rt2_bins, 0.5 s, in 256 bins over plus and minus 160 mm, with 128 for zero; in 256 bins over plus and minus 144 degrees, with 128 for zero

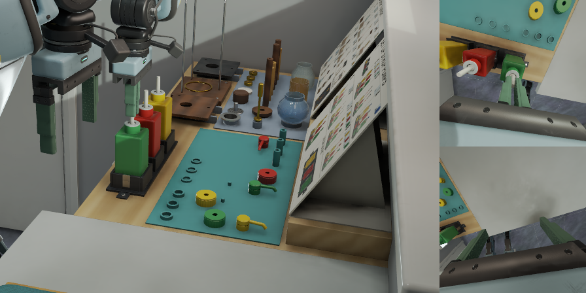R 443 -263 309, 0 0 -100, 0 -100 0, 110. L 362 141 172, 0 0 -100, 10 -99 0, 7. Base. Camera 887 -1062 717, -24 87 -43, 95 30 6

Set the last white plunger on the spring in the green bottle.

0 128 128 128 128 128 128 0 128 128 128 128 128 128 203 128 128 128
